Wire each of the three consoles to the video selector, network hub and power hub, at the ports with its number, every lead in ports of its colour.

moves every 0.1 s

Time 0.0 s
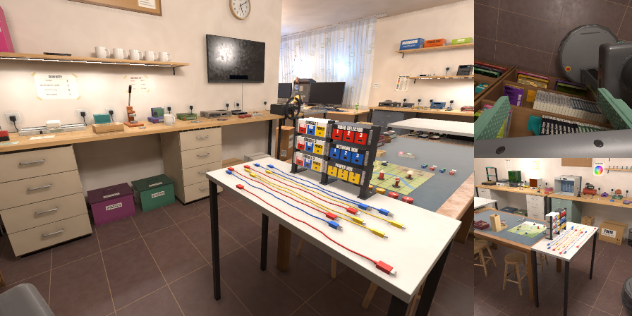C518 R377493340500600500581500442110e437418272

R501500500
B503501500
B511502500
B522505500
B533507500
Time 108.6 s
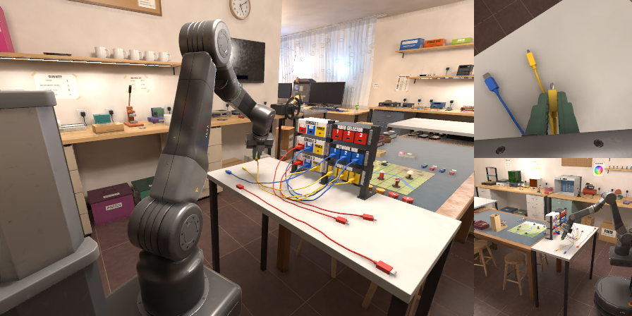C518 R524577492496587550600501506010e481477400

R545461471500527500500
R549466471500527499500
R553472471500526499500
R556478472500526500500
R558486474500527500500
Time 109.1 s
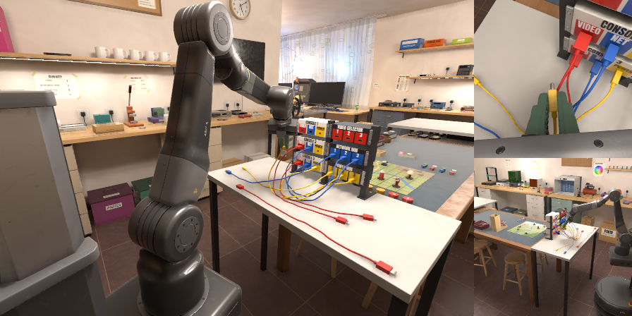C518 R553561476521586545590501456010e482473388

R556493478500527500500
R549501484500526499500
R541507490500525499500
R530511495500520500500
R519511499500514500500
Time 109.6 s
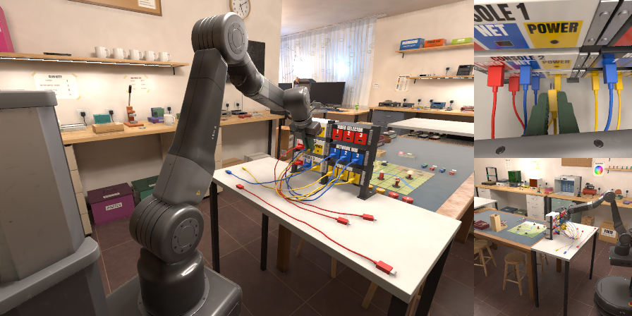C518 R576564470538587532563501422010e490476393

R509507500500507499500
R502502500500502499500
hold
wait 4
R498500500
hold
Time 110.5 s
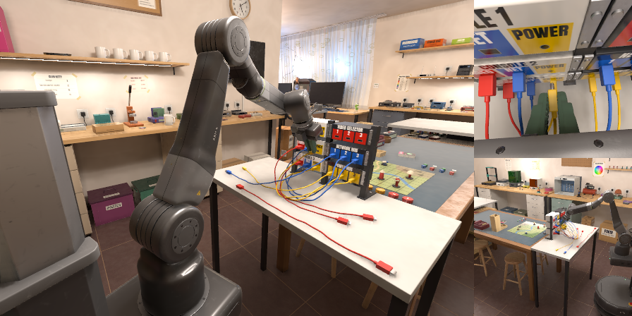C518 R577565470540586530559500420010e492478395

hold
hold
R505499503
R510500506
R510500507499500500500
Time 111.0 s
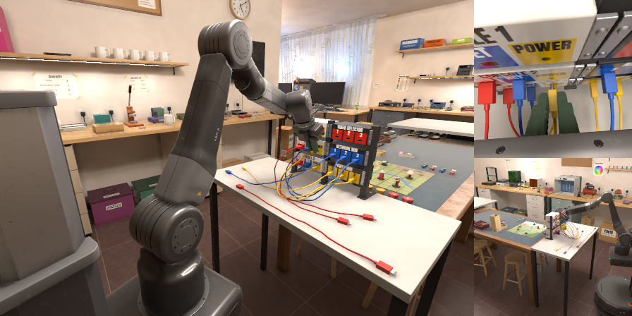C518 R580566472540587530559500420010e493479396

R509499506
R509498506
R511499508
R509500507
hold
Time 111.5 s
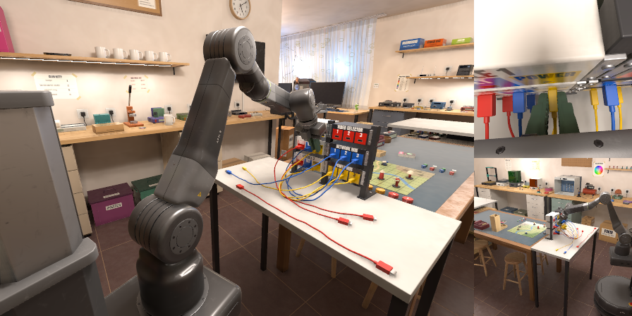C518 R583565474539588528559499419010e496482400

R503500503
R500500500
hold
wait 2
R500499499500500500500
hold
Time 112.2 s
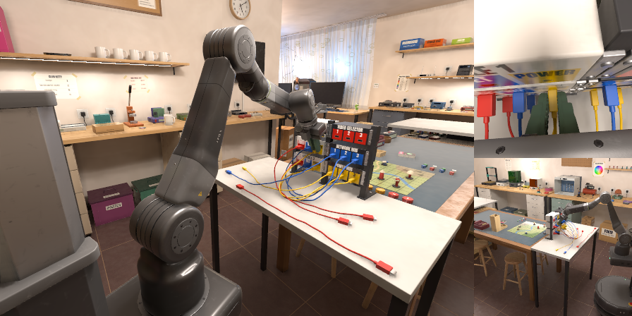C518 R583565474540587529559500420010e496481399

hold
hold
R499499499
hold
hold
hold
R499499499500500500512
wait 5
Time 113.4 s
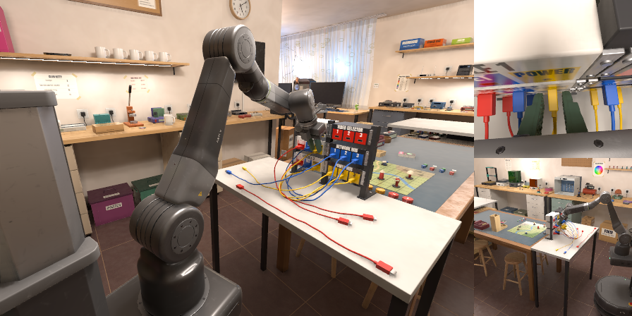C518 R582565474540587529559500420022e495481399

R498497499
R492487497501498500500
R483478497501494500500
R470475502500485500500
R458479509500478500500
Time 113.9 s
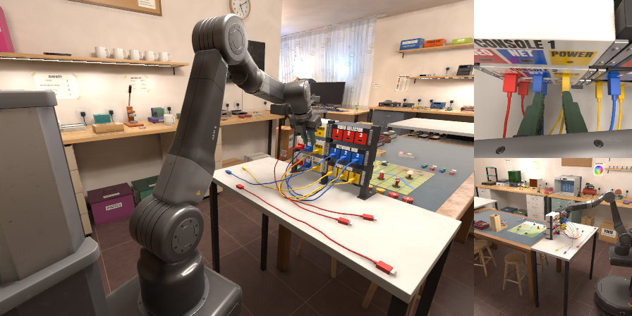C518 R573556475535587536572500430022e490477393

R448490517500476500500
R444502524500475500500
R444512528500475500500
R446519529500475500500
R448524529500474501500
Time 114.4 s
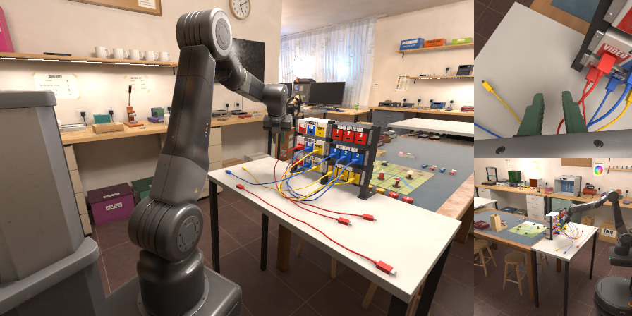C518 R543561489515587548596499471022e482474392

R450527529500474501500
R452530528500475500500
R454532525500475500500
R460531521501475501500
R467527516501477501500
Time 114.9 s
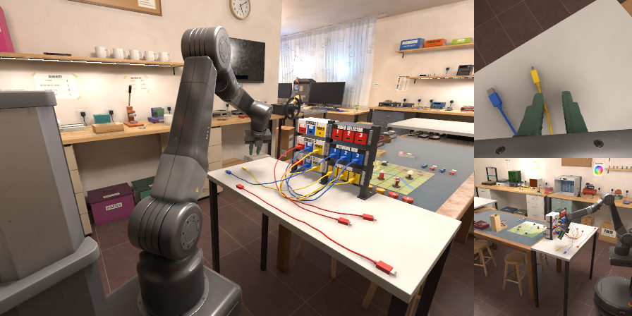C518 R518578503491587549598500519022e481480404

R475522511500481501500
R482516506500487500500
R491508502500494500500
R497502500
hold
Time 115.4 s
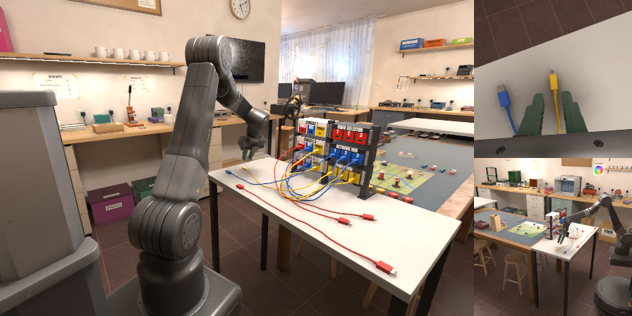C518 R512585506483587547594500535022e482483410

hold
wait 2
R501499498
hold
hold
R500501500
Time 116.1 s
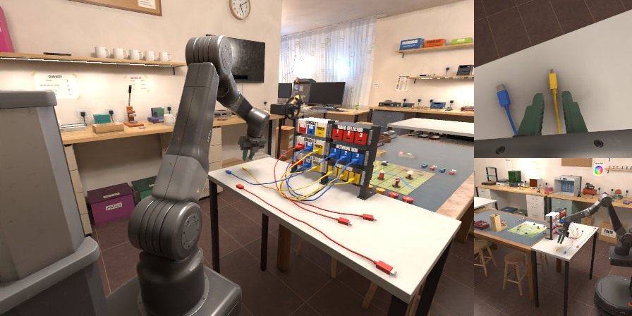C518 R512585506483587547594500534022e482483410

R498511506501499500500
R495522511501498500500
R494527514500498500500
R494525514500498500500
R496519510
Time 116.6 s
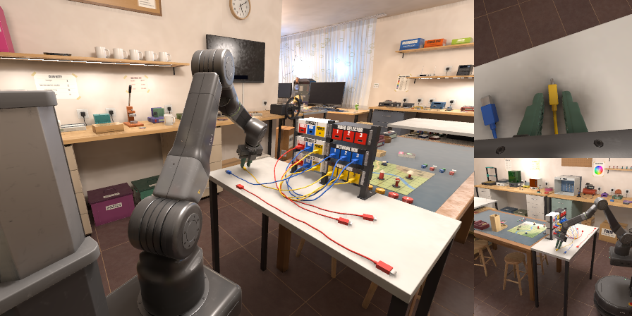C518 R510597513481587546593500538022e484490419

R497513506
R498506503
hold
hold
R500499499500500500477
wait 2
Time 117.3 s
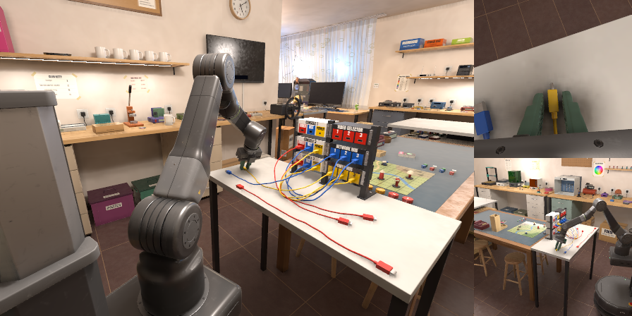C518 R509600514481587546593500537014e484492422

hold
hold
hold
R505486496500504500500
R510473492500509500500
R517463487500515500500
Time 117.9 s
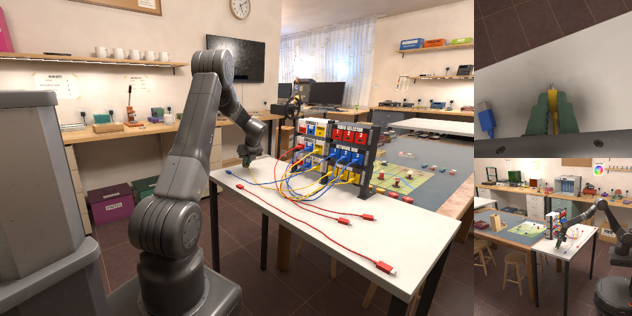C518 R511594513484587547595500531011e483489418

R523460483500519500500
R529457479500521500500
R534457475500522499500
R537460472500522499500
R539463470500522500500
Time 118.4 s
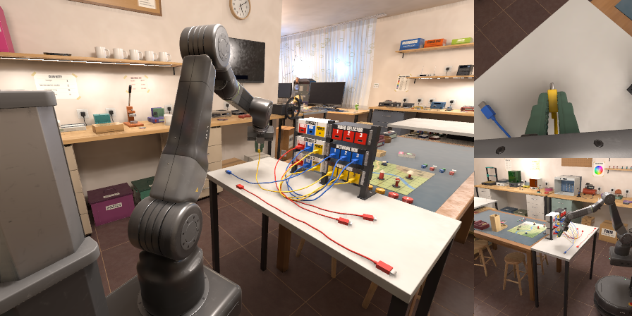C518 R528571501504587550600500492011e481478401

R541465469500521500500
R543467468500521500500
R545470468500522500500
R546473468500522499500
R547476468500522499500
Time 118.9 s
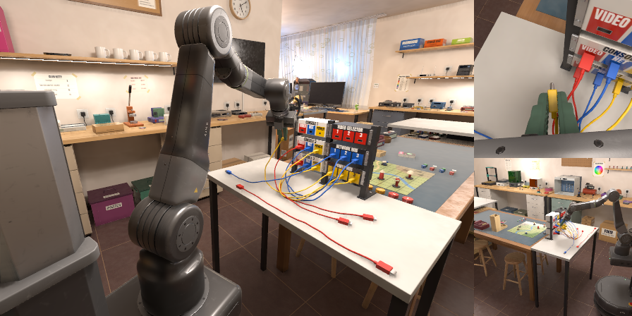C518 R552554483524586544588500452011e482473390

R547479469500521500500
R543485475500521500500
R537491481500521499500
R529496488500517499500
R521500492500511500500
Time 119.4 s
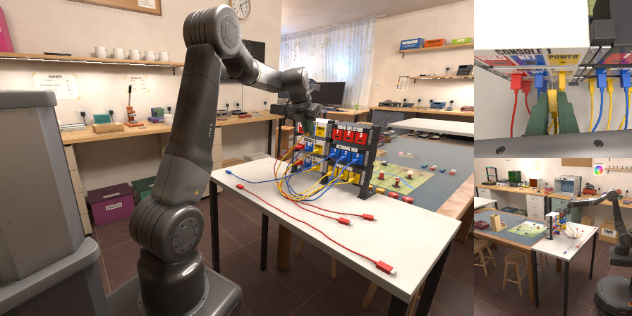C518 R574547471539586532563501423011e487474389

R511500497500505500500
hold
R499499499
hold
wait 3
R498500500
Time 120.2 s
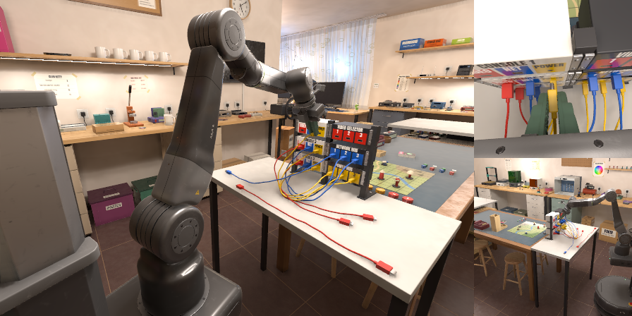C518 R577548470540586530560501420011e489475390

hold
hold
hold
R505499503499501500500
R510499507
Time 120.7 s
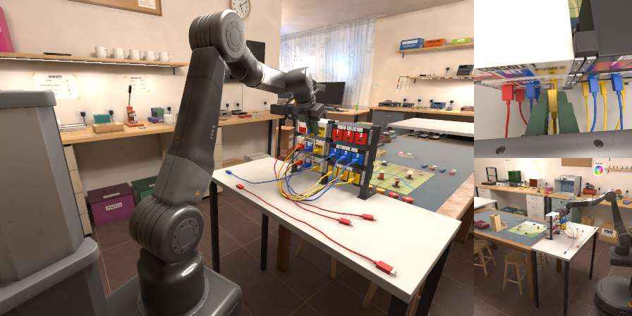C518 R579548471540587529559500419011e489476391

R510500508
R509499506
R509499506
R512499508501500499500
R510500508
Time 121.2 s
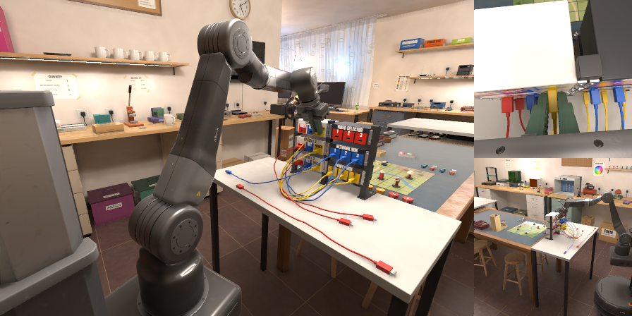C518 R583548474539588528559500419011e493479396

hold
R504500503
R501500501
R500500500
hold
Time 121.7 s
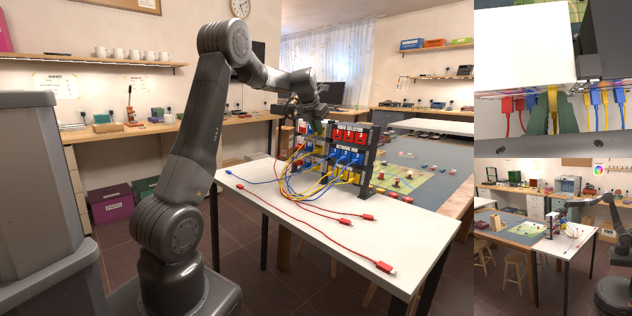C518 R583548474540587529559500419011e493478395

hold
R500499499500500500500
hold
hold
hold
R499499499
hold
hold
hold
R499499499500500500515
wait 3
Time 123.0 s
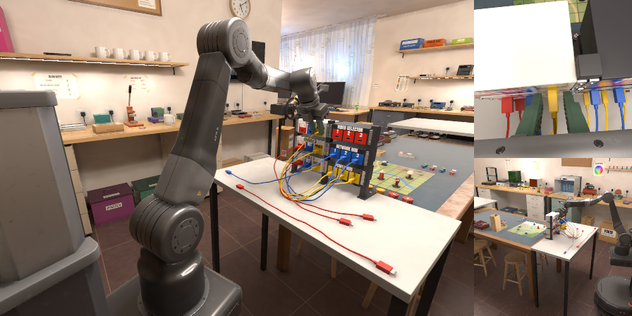C518 R583548474540587529559500419026e493478395

R497497499
R490490497500497500500
R479484496500493499500
R464487498500484499500
R451497504500476500500
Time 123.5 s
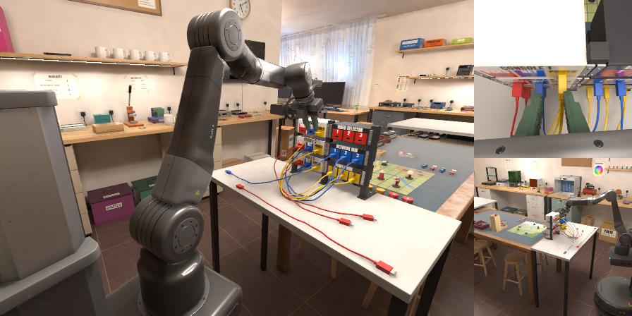C518 R573543473537586534569499428026e487474389

R445509509500473501500
R444518512500473501500
R445524514500473500500
R446526515500473500500
R447529515500473501500
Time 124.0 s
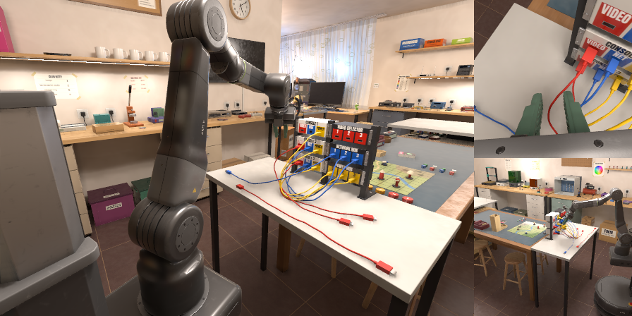C518 R543553481515587548596499471026e479471385

R448530515500472501500
R449532515500472501500
R449533515500473501500
R450533514500473500500
R452532513500472500500
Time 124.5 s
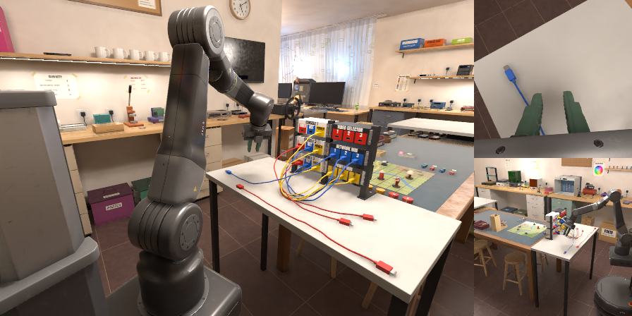C518 R515571489489587549597500523026e478474393

R456529510500472501500
R462525508500474501500
R471519505500480500500
R479513503500486500500
R489506501
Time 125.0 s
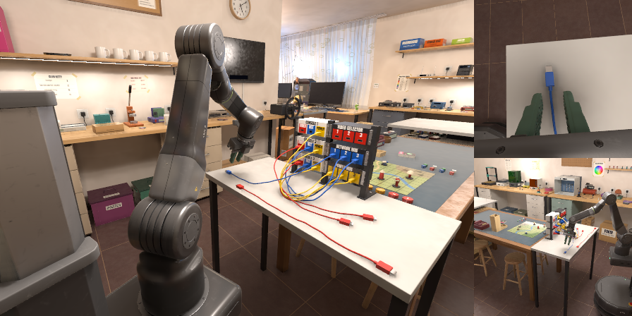C518 R496584494470587539579500561026e478478403

hold
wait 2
R500499499
hold
R501499499
hold
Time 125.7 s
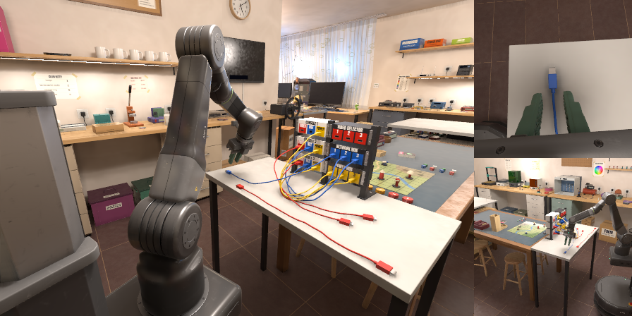C518 R496584494469587539578500562026e478479404

hold
hold
R495511503
R490523509500501500500
R489528512500502500500
R491526510
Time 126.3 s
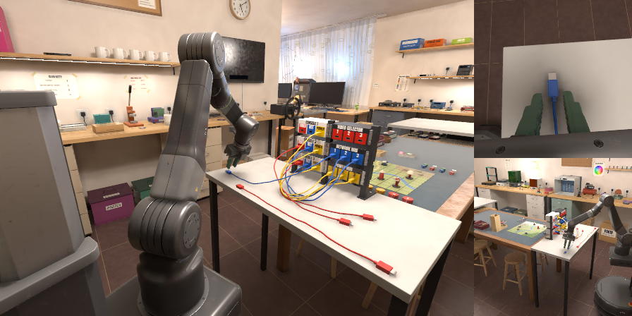C518 R492593498469587539579500561026e478482410

R492520508501501500500
R494513505
R498506502
hold
R500499499
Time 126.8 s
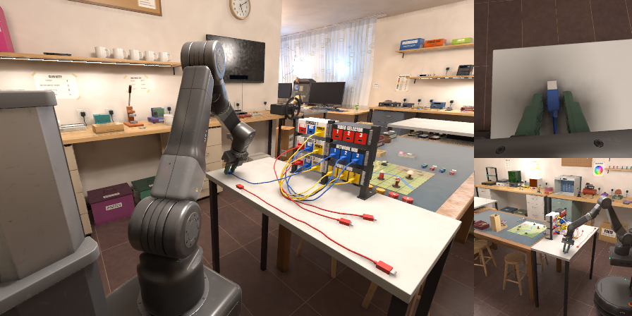C518 R490600501470586540580500560026e478485415

hold
R500499499500500500474
hold
hold
hold
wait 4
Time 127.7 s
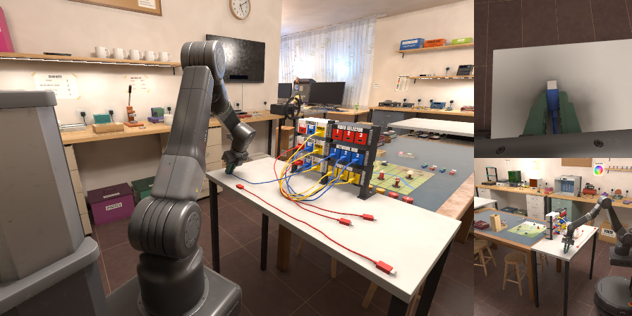C518 R490600501470587540580500560014e478485415

R506487498500505500500
R514474496500511500500
R523465492500518500500
R531462490500523500500
R538461488500525500500
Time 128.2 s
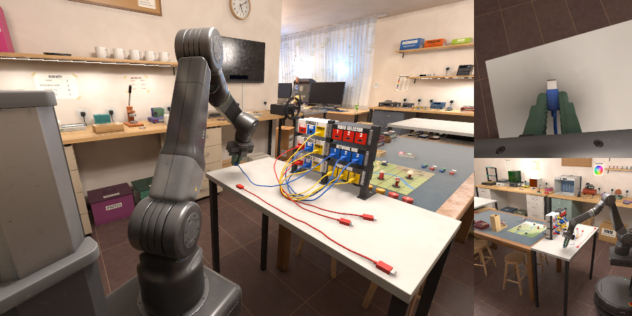C518 R500586498481587546593500538014e477479404

R542462487500526500500
R546464486500526500500
R547465485500526499500
R549467484500526499500
R550469483500526500500
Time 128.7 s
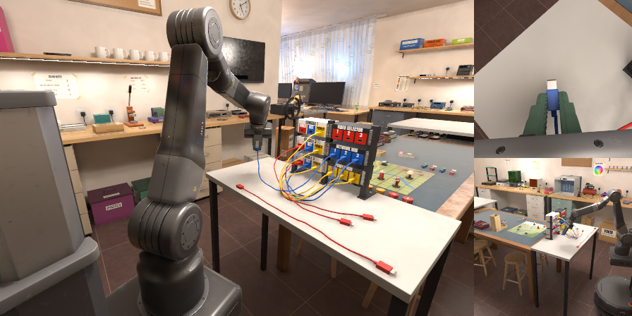C518 R525566490505587550599500489014e477473391

R551471484501526500500
R551473484500526499500
R552475484500526499500
R552477485500526499500
R547482487500526500500
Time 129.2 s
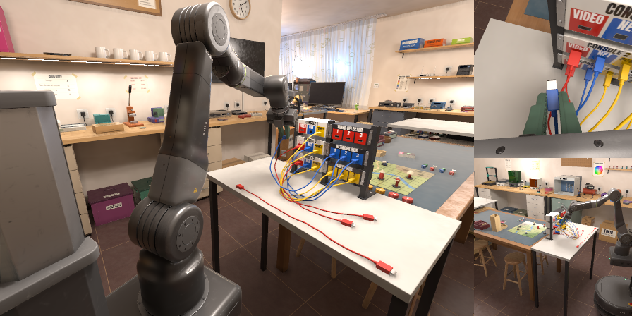C518 R554552481529586541582500443014e481473389

R540486490500525500500
R531491493500520499500
R522495495500514499500
R511497497
R503499499500502500500
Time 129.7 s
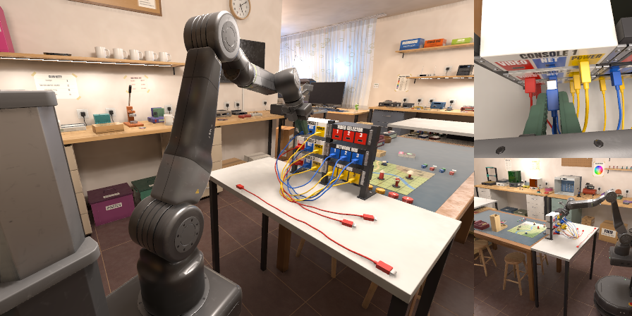C518 R570548478541586530560500420014e486475393

hold
hold
R499499499
hold
R498499499
hold
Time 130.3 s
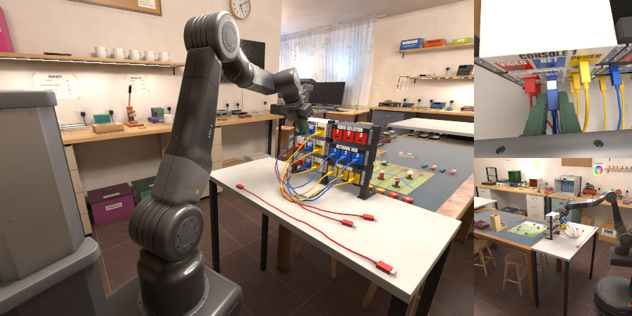C518 R569548478541586530559500420014e486475393

hold
hold
R506500504
R512500508
R512500509
R509499507
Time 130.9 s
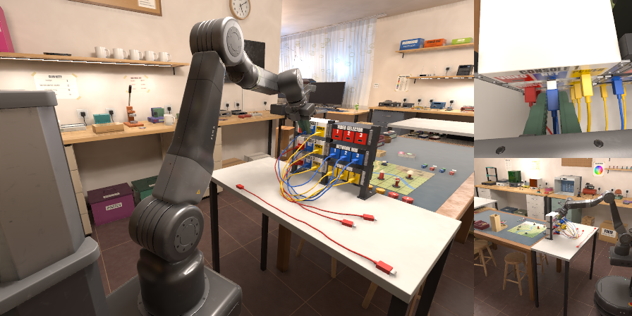C518 R573548481540587530559500420014e489478397

R510498507
R513500509
R510500507
hold
R503500502
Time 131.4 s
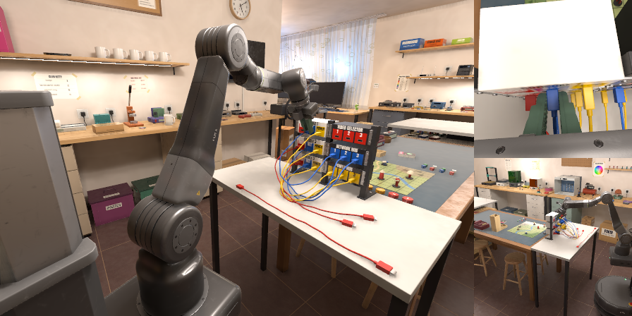C518 R576548483540587529559500419014e492480400

R500500500
hold
hold
hold
R500499499500500500500
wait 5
R499499499
hold
R499499499500500500517
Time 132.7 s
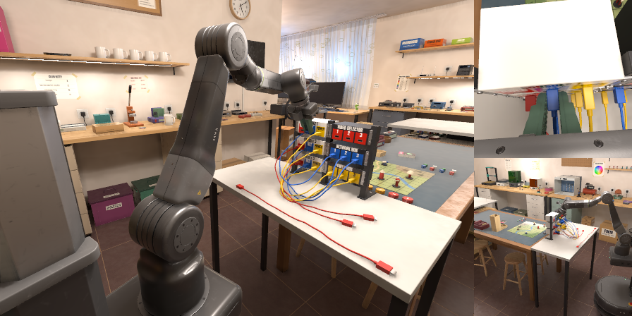C518 R576548483540587529559500419014e491479399

hold
hold
hold
hold
hold
R499497498
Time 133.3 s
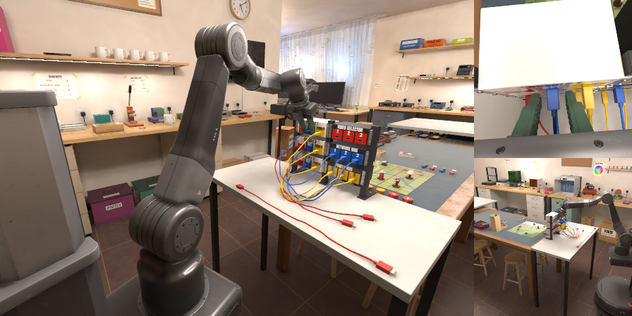C518 R576548483540587529559500420031e491479399

R495488491501502499500
R492481481501505499500
R491481467501512500500
R494487454500518500500
R497497442500520500500
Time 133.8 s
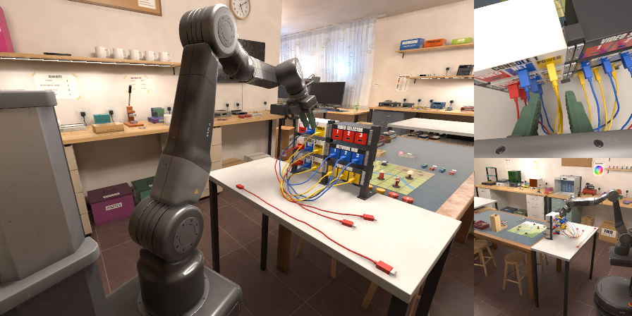C518 R573540466546586521541500409031e485474389

R500506435500521500500
R502512433499521500500
R503517434499521501500
R504520435500522501500
R505522436500522500500
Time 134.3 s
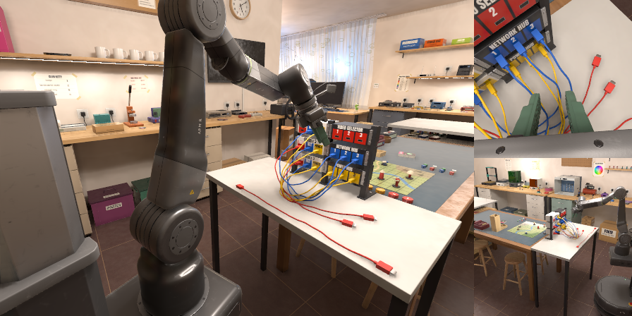C518 R574549430550586501501501400031e479468374

R505524437499521500500
R504526438499521500500
R505527439500521500500
R505527439500521500500
R505528439499521500500
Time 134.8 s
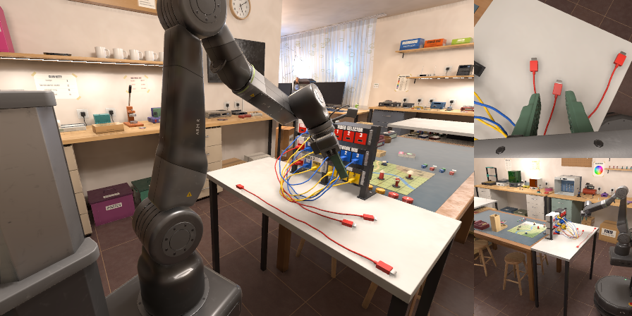C518 R577564395547587482462501408031e479468368

R504530440499521500500
R504530442499521500500
R503529445500521500500
R502526452500521500500
R501522459499520500500
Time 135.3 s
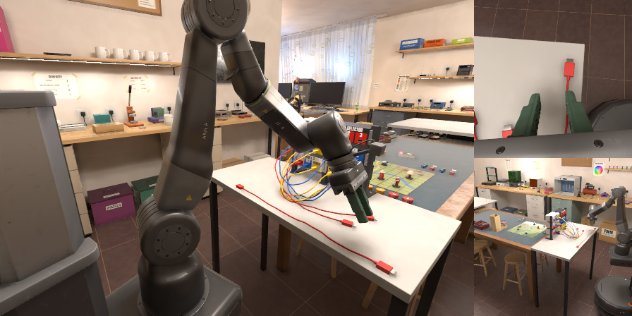C518 R578579365535587465429500430031e489470368

R500518469499516500500
R499513478500510500500
R499506489500505500500
hold
hold
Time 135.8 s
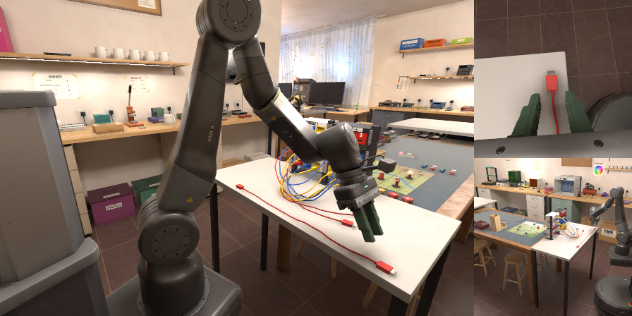C518 R578584357530587460420500440031e495471368

hold
hold
R500499501
hold
R499500501
hold
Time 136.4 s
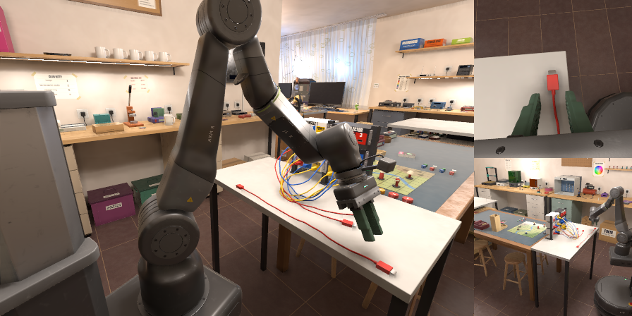C518 R578584358530587460420500440031e495471368

hold
R500501499
R503511495
R507522490
R509527488
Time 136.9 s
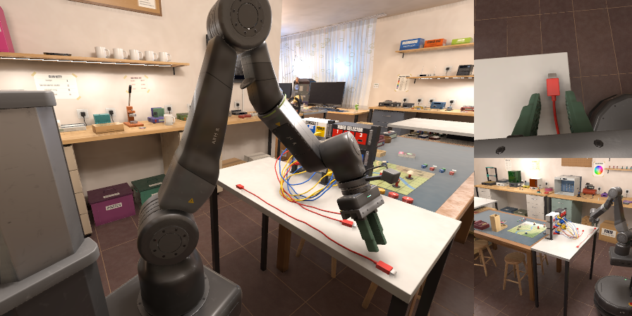C518 R581591355530587460420500440031e500473368

R508526488
R506520491
R504514494
R501507497
hold
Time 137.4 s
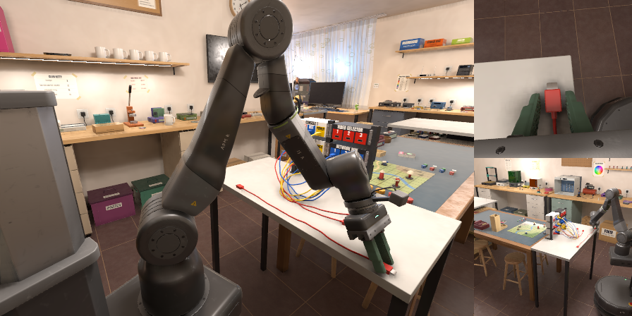C518 R584600351530587460420500440031e510478369

R499498500
hold
R499499500500500500469
hold
hold
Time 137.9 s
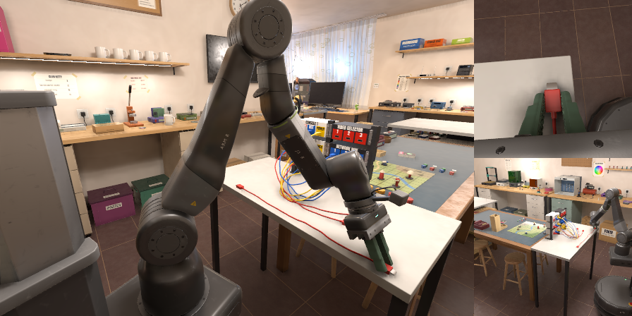C518 R584599351530587460420500440019e510477369

hold
hold
hold
R500488507500496499500
R501476516500490499500
R500468527500484500500
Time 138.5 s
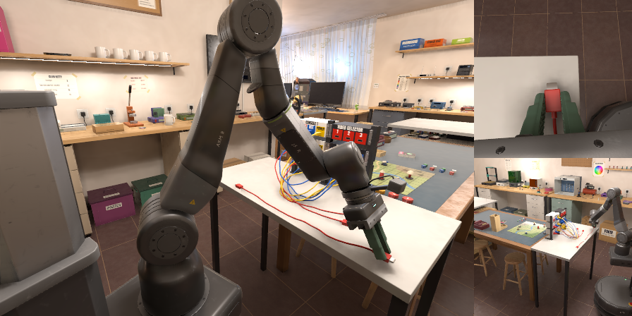C518 R584593356534586463427500432018e505475368

R501465536500480500500
R502462544500478500500
R501462550500477500500
R501464554500477500500
R501466556500477500500
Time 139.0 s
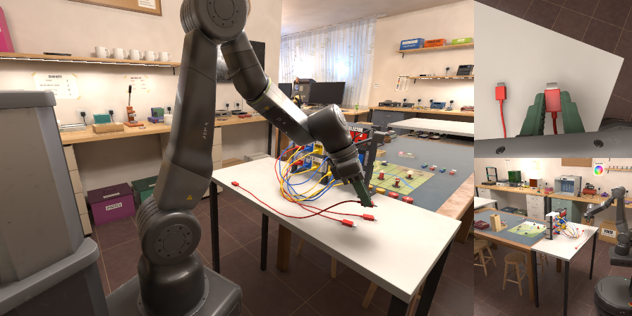C518 R585573383547586480462500408018e489470369

R501468558501477500500
R501470558501478501500
R501471559500478500500
R501473560500477500500
R501475561500477500500
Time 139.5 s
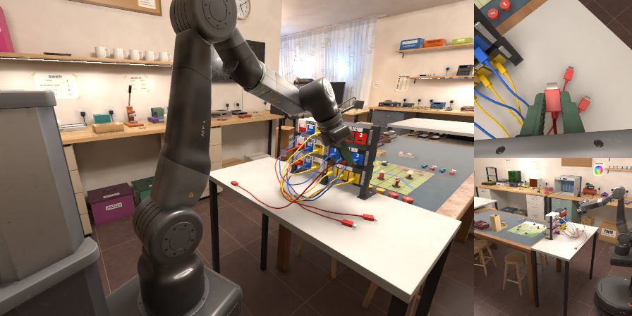C518 R586557416550587502504499400018e484469372

R502477561501477500500
R501480560501477500500
R501482557500477500500
R501487550500477500500
R502492542501478500500
